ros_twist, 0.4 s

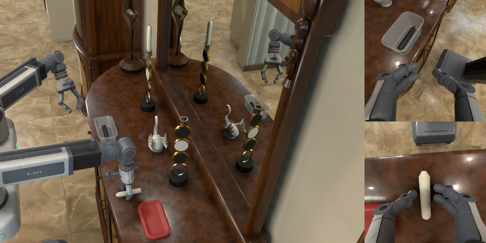R 550 -120 18, 0 0 -100, -1 100 0, 33, tips 0 -25 145, 12 24 146, -12 24 146. L 409 368 113, 21 -53 -82, -92 -39 2, 28, tips 0 23 146, 12 -22 147, -12 -21 146. Camera 317 -1213 1309, 29 72 -63, 94 -32 7

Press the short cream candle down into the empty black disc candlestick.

right_twist: {linear: {x: 0.000, y: 0.000, z: 0.000}, angular: {x: 0.00, y: 0.00, z: 0.00}}
right_gripper: {position: 0.018}
right_thumb: {thumb_x: 0.000, thumb_y: 0.017, thumb_z: 0.000}
right_index: {index_x: 0.000, index_y: -0.018, index_z: 0.000}
right_middle: {middle_x: 0.000, middle_y: -0.018, middle_z: 0.000}
left_twist: {linear: {x: 0.000, y: 0.000, z: 0.000}, angular: {x: 0.00, y: 0.00, z: 0.00}}
left_gripper: {position: 0.028}
left_thumb: {thumb_x: 0.000, thumb_y: 0.000, thumb_z: 0.000}
left_index: {index_x: 0.000, index_y: 0.000, index_z: 0.000}
left_middle: {middle_x: 0.000, middle_y: 0.000, middle_z: 0.000}
